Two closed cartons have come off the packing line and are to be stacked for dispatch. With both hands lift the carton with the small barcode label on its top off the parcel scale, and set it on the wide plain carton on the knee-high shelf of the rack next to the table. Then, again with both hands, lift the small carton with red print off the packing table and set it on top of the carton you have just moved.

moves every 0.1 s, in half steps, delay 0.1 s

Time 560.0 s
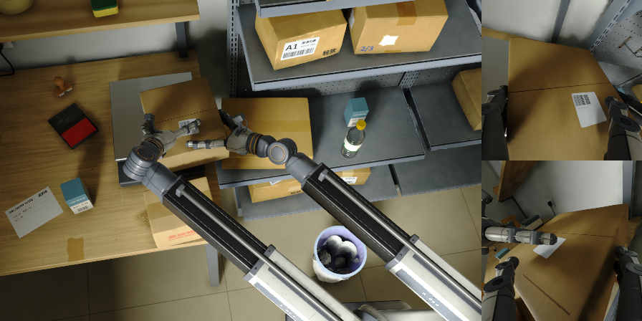C564 R485827434414530542551534579126t500425645i512584642m488584641e555809390 L462825435523560577595468496126t500575645i512418643m488418643e466791372

R492466491i500476509m500473510 L512468502i500523508m500525508
R490476490i500475508m500473509 L515478504i500524508m500526508
Ri500476508m500473509 Li500524508m500526508
Ri500476507m500473508 L519490505i500524508m500526508
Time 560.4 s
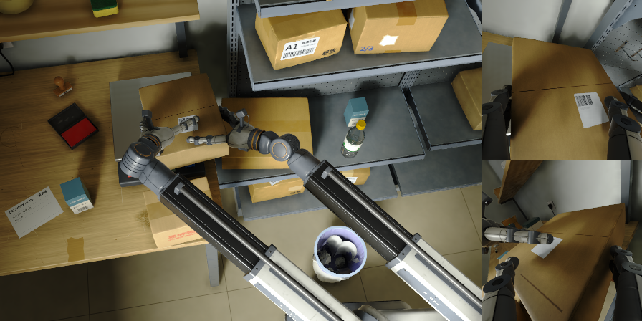C564 R487822434415530543551534579126t500425646i512578645m488579644e556805390 L461820434523560577595469496126t500575646i512422645m488421644e466787371

Ri500476507m500473508 Li500524507m500527508
Ri500476507m500473508 Li500525507m500527508
Ri500476507m500473508 Lm500528508
R490488487i500476507m500472508 L526492506i500525507
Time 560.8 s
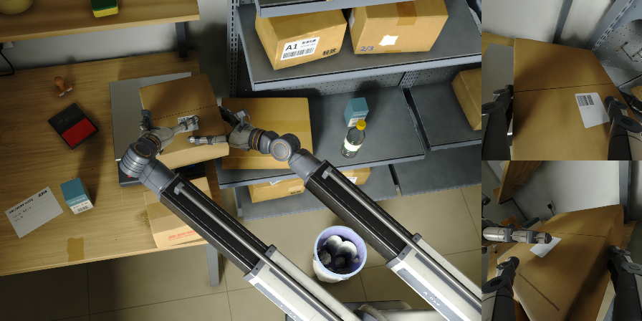C564 R487822434415530543552534579126t500425646i512576646m488577645e557804390 L460820434522560577595469497126t500575646i512424646m488423645e466787371

R501486486i500476507 L542490506i500525507m500528508
R523484485i500476507m500472507 L565486506m500529508
R544482484m500472507 L587482507i500526507
R564480482502494504500 L606482506503510497500m500530507
